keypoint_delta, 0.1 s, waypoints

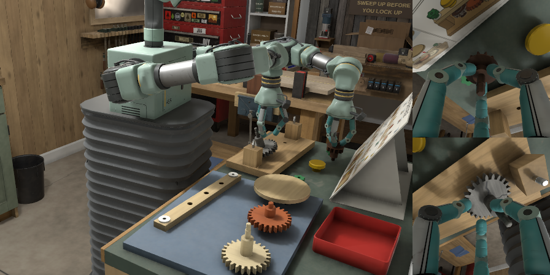R 217 448 1265, 3 100 1, -100 2 9, 32, tips 0 -25 147, 20 12 147, -20 12 146. L 460 491 1307, 0 100 0, -58 0 -82, 19, tips 0 17 145, 16 -8 146, -16 -8 145. Base. Camera 565, 1 35 94, 100 -4 0

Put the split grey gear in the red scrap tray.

R458506487553483507538505516t500496500i504503500m495503500 L500500500509499512490499487t499478487i481512488m525519480 B501500500
